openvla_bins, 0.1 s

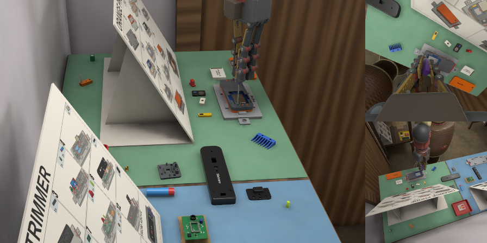R 126 -111 1128, -2 85 53, -58 -44 68, 14. Base. Camera 1418, 2 -85 -53

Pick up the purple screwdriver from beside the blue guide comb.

129 127 127 128 128 128 9 128 128 128
